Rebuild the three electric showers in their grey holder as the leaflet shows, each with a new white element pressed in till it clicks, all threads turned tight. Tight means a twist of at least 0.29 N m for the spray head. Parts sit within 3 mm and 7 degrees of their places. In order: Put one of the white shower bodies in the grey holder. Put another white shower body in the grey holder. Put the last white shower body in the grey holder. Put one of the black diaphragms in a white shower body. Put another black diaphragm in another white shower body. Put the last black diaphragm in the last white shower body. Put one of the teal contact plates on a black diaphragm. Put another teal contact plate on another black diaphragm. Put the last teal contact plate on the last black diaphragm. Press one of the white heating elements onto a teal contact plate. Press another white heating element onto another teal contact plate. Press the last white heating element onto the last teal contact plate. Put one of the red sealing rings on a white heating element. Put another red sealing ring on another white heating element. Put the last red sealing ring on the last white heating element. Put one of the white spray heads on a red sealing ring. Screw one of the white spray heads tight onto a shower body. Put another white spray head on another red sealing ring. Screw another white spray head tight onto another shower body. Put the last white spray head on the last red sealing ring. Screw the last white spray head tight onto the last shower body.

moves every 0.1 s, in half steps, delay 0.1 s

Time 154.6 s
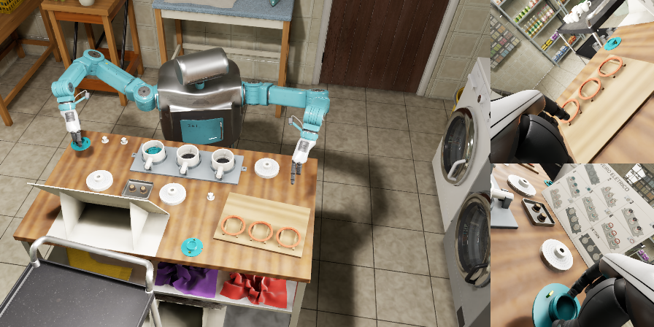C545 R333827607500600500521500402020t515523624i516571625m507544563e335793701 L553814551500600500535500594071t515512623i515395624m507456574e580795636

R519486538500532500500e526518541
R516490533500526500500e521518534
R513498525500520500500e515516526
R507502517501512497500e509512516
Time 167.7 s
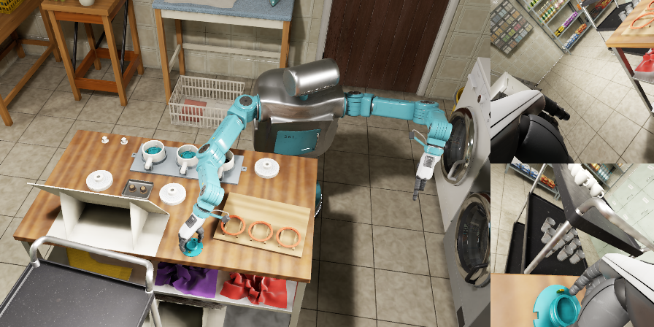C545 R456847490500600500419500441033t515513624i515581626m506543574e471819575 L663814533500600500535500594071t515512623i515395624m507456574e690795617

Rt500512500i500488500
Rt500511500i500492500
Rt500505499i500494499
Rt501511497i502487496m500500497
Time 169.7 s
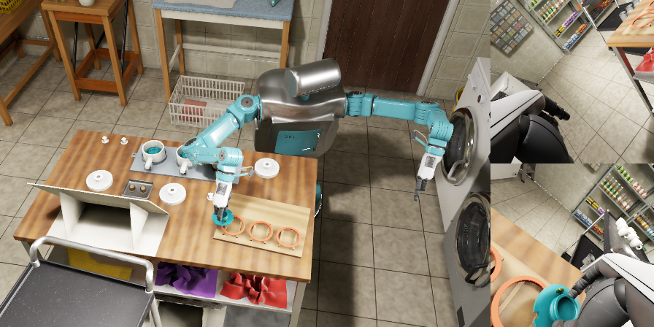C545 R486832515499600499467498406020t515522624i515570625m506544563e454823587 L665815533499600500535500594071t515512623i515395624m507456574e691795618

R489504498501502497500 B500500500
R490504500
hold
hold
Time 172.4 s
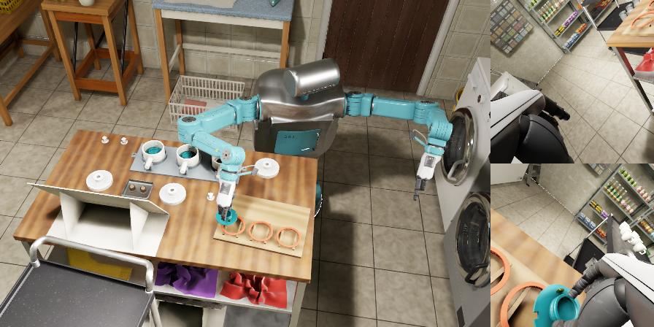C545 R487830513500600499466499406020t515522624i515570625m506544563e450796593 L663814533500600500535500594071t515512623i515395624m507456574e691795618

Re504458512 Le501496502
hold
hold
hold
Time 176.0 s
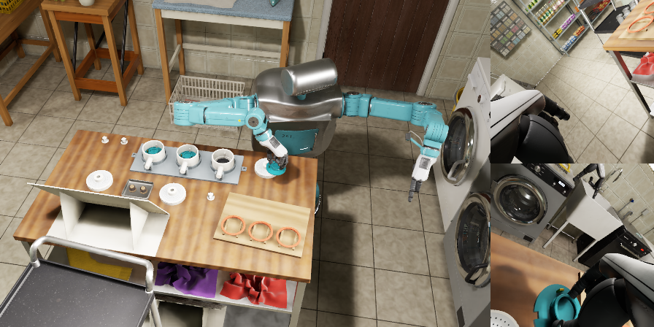C545 R528825573500600500578500438020t515522624i515570625m506544563e435786609 L650814530499600500540500592071t515512623i515395624m507456574e677795612

B477452445
B478455448
B482463457
R504500499 B488475470
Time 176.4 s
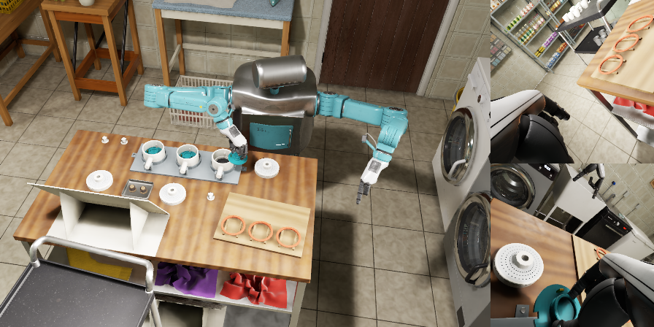C545 R489825588500600500567500426020t515522624i515570625m506544563e405786639 L602813527500600500554500584071t515512623i515395624m507456574e644795603

B495489487
hold
hold
hold
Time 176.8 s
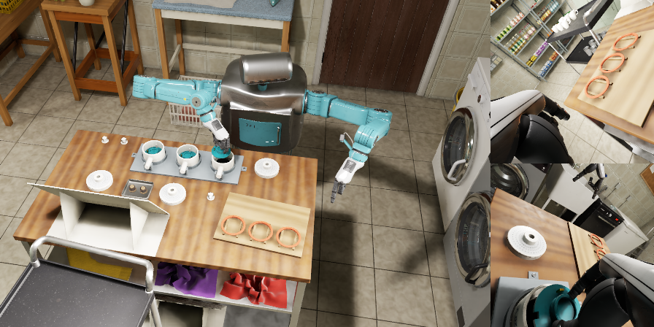C545 R482825593500600500565500424020t515522624i515570625m506544563e401786643 L592814527500600500557500582071t515512623i515395624m507456574e639795603

hold
hold
hold
R500510500
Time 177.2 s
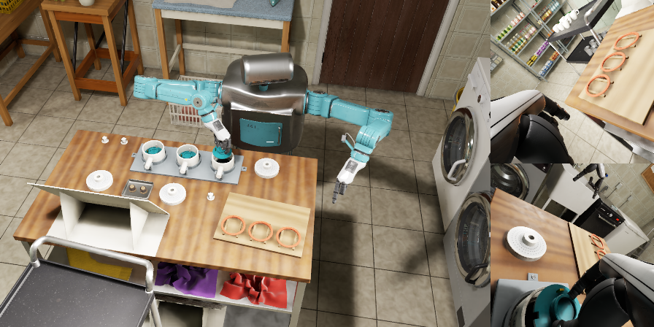C545 R482825593500600500565500424020t515522624i515570625m506544563e401786643 L592814527500600500557500582071t515512623i515395624m507456574e639795603

R503518501
R503516501
Rt501521494m500501499
hold
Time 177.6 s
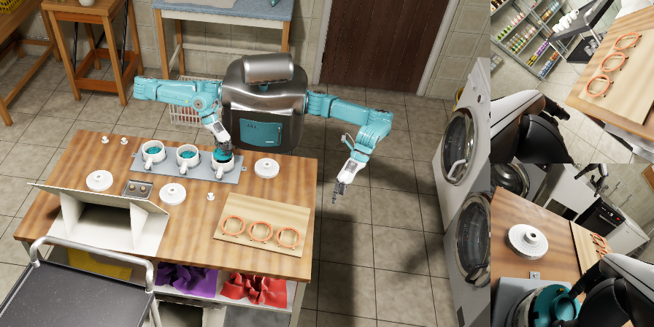C545 R482828593500600500565500424020t515522624i515570625m506545563e401787643 L592814527500600500557500582071t515512623i515395624m507456574e639795603

hold
hold
hold
R501500497
hold
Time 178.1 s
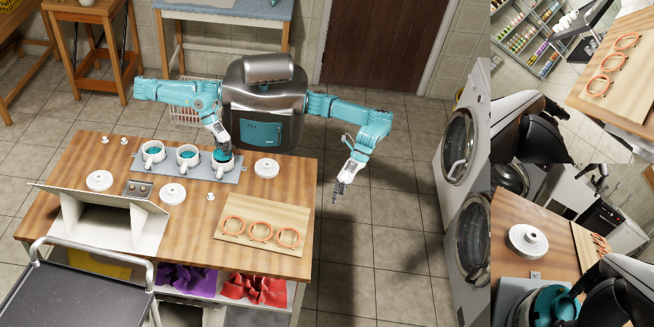C545 R482827593500600500565500424020t515523624i515570625m506545562e401787642 L592814527500600500557500582071t515512623i515395624m507456574e639795603

R502500499
hold
hold
R503502501495502506500
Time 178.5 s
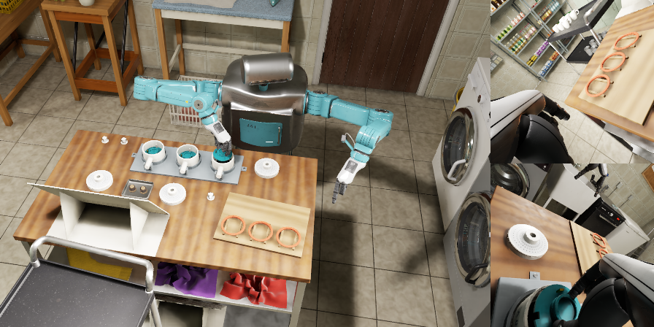C545 R482827592500600500565500424020t515523624i515570625m506545562e401787642 L592814527500600500557500582071t515512623i515395624m507456574e639795603

R504506502489502512500
R504508502487500516500
R504510502487498516500
R504512502492498510500
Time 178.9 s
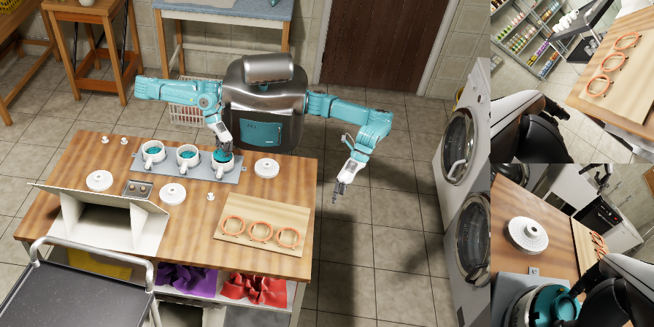C545 R482829592490599491564500423020t515523624i515570625m506545562e403784640 L592814527500600500557500582071t515512623i515395624m507456574e639795603

R501512502498498504500
R501514502
R501514502
R500512500504500495500
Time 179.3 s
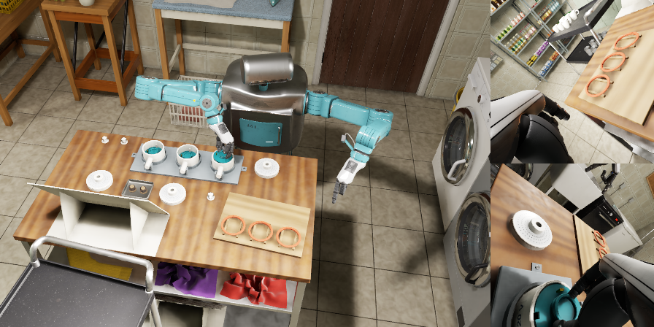C545 R483832593488599490565501424020t515523624i515570625m506545562e403785639 L592814527500600500557500582071t515512623i515395624m507456574e639795603

R498510497508500490500
R494510495511500485500
R494510495515500483500
R496510498511500488500
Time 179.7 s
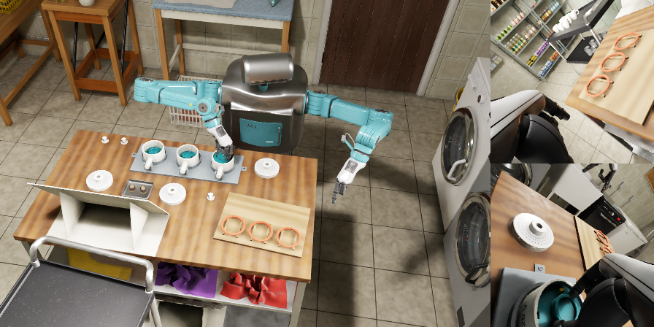C545 R482834592498600498565500424020t515523624i515570625m506545562e401789641 L592814527500600500557500582071t515512623i515395624m507456574e639795603

R500508500
R500506500500504500500
R500506500500506500500
R500508500
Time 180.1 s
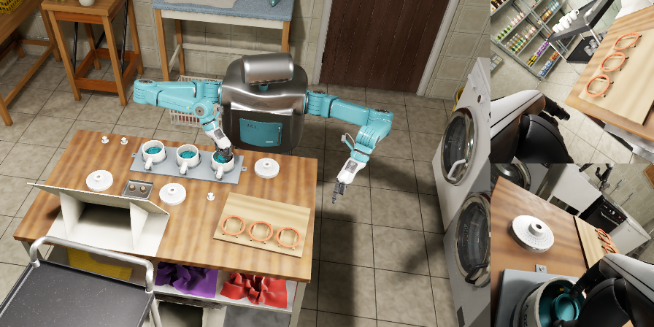C545 R482836592500600500564500423020t515523624i515570625m506545562e400790641 L592814527500600500557500582071t515512623i515395624m507456574e639795603

R500512500
R500512500
R500512500e499496503
Re499496503
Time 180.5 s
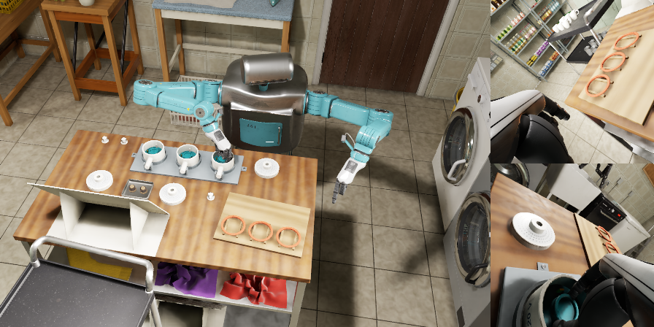C545 R482838592500600500563500422020t515523624i515570625m506545562e400791641 L592814527500600500557500582071t515512623i515395624m507456574e639795603

R500502500
hold
hold
Rt502515497i502485496
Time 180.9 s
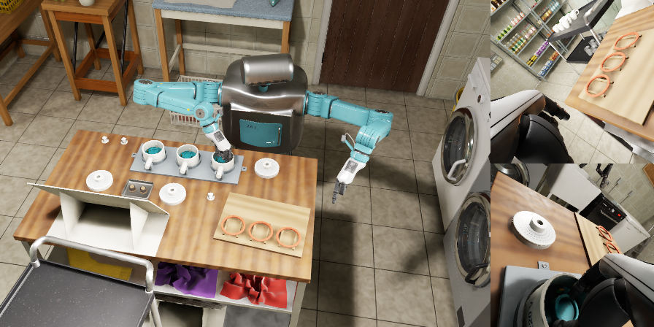C545 R482839592500600500563500422020t515523624i515570625m506545562e400791641 L592814527500600500557500582071t515512623i515395624m507456574e639795602

Rt501505499i501495499
Rt500499500i500501500
Rt500499500i500501500
Rt500498500i500502500
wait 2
Ri500503500
hold
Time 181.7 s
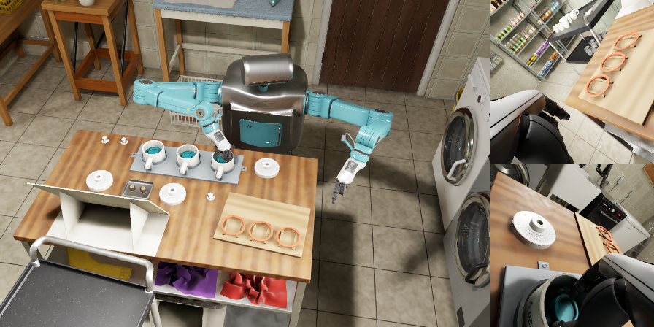C545 R482839592500600500563500422022t515521624i515571626m506545562e400791641 L592814527500600500557500582071t515512623i515395624m507456574e639795602

Rt500498500
Rt500497500i500504500
hold
Rt499497500i500505500
Rt499496499
R500498500 L497500499t500494502i500502501
R500482500i500506500 L481504504t500488501i500507501
R500466500 L457508508t500485501i500511501
R497454499 L431514513t500489500i500512501
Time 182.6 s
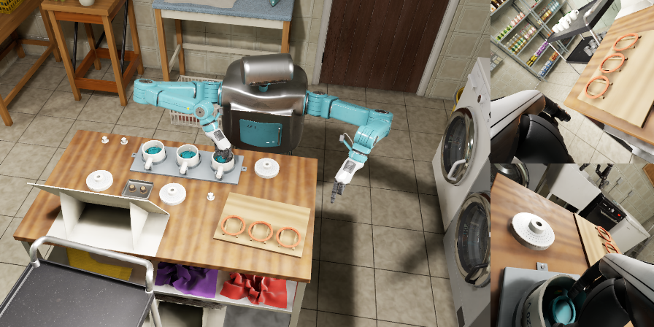C545 R482835592500600500563500422028t514518623i515576625m506545562e400789641 L588814528500600500557500582057t515501625i515402626m507456574e638795602

R487448502500502500500t501502501i500499500m500499504 L412518517500502500500t500490499e480492482
R461450500500506500500i500497500m500499506 L399520519t500488500i500509499e474488479
R433458502500508500500 L393518521500502500500t500486500i500510500e463486472
R413472504500508500500i500498500m500500506 L390522520500502500500t500488500i500511500e454488466
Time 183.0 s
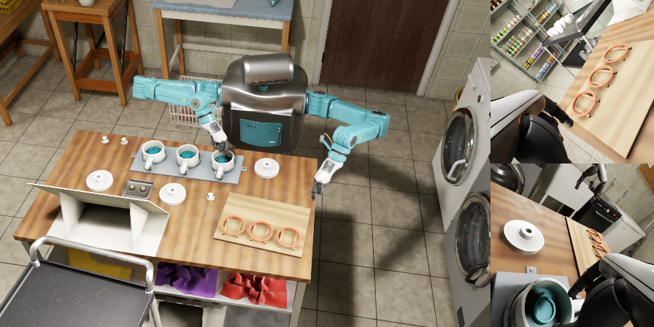C545 R477826592500600500561500421025t515519624i515575625m506544567e399788645 L570818531500600500558500582041t515490624i515412625m507456574e635794598

R403482504500510500500m500500506 L392522519500502500500t500496500i500512500e453490467
R397486503500512500500m500499505 L392522519t500498500i500504500
R396488504500512500500m500499503 L393520521500502500500t500499500i500505500
R397490506501512502500 L391520522500504500500t500498500i500503500
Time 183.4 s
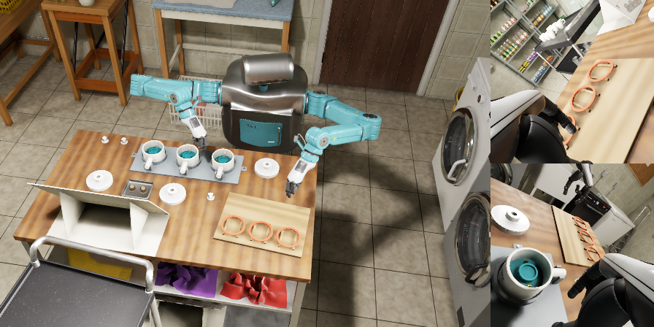C545 R453821593501600499554499416024t515520624i515574625m506543573e392798662 L544823536501600500559499581027t515482624i515423626m507456574e621791589

R399490505501512502500m500500501 L390520520t500499500e428488470
R397490503501514502500 L392520519499502503500t501494499i501508499m500500499e423486473
R397488503501514502500 L393520521499502503500t500499500i500503500m500500501
R399488505501514502500 L393522521i500499500
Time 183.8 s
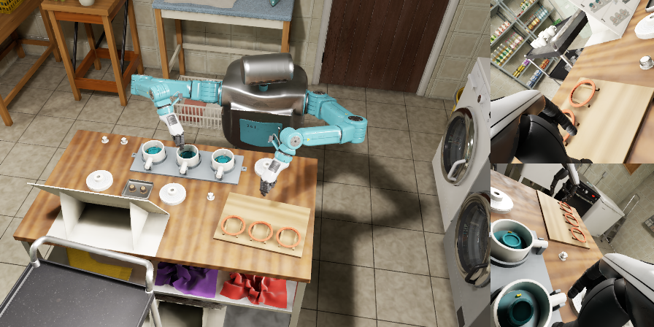C545 R431819594501600500546500411024t515520624i515574625m506543574e391804671 L521827540500600500560500580020t515478624i516430625m507456573e604789583

R399488505500514500500 L393522521500504500500
R396490504498514501500 L392520519
R397490503499512503500 L392522519e404502496
R397490503501512502500 L393522521498502501500e402500502
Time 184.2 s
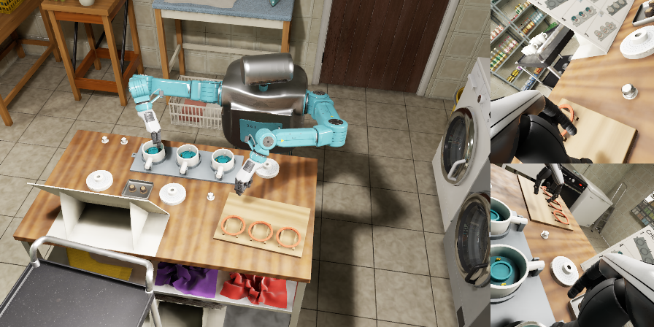C545 R409817595501600500537500407024t515520624i515574625m506543574e391807676 L498832544500600501562499579023t515480624i515427626m507456574e584790580

R400488503501510502500 L394524520e401506508
R407490503501510502500 L400526518
R417490504498508501500 L412524517
R436492503498506501500 L434524514498502501500
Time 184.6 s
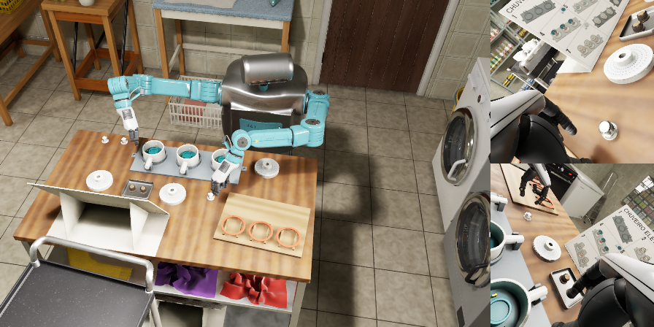C545 R391815596501600500531500405024t515520624i515574625m506543574e391806675 L479837548500600500562499578023t515480624i515426626m507456575e568791581

R457494501 L457522508
R478498500501502502500 L480514502
L493504500
hold
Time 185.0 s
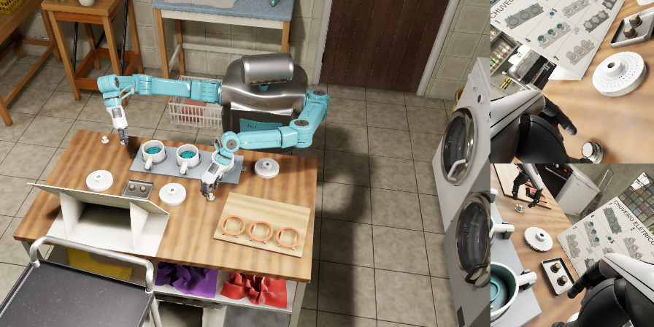C545 R383814596501600500529500404024t515520624i515574625m506543574e391805674 L471840549500600500563500578023t515480624i515426626m507456575e558795584

hold
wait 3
L502500499
hold
hold
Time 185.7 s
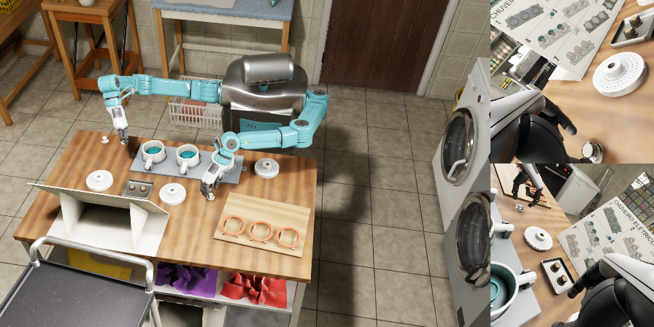C545 R383814596500600500529500404024t515520624i515574625m506543574e391805674 L471840549500600500563500578023t515480624i515426626m507456575e558795584

hold
L499514503
L499526503
L500528500502500499500e499522496
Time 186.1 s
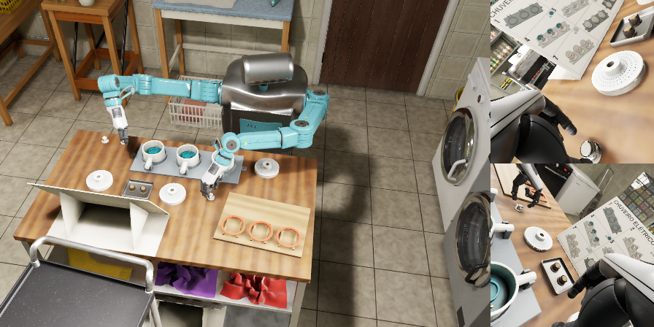C545 R383814596500600500529500404024t515520624i515574625m506543574e391805674 L471843549500600499563500578023t515480624i515426626m507456575e559796583

L500522500e499524496
L500512500
hold
hold
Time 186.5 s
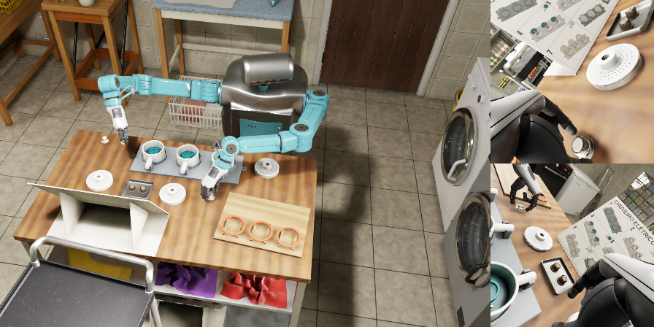C545 R383814596500600500529500404024t515520624i515574625m506543574e391805674 L471846549500600500563500578023t515480624i515426626m507456575e558799583

Lt500494500i500506500
Lt500489500i500511500
Lt500488500i500512500
Lt500497499i500504499
Lt501487496i502513496m500500498
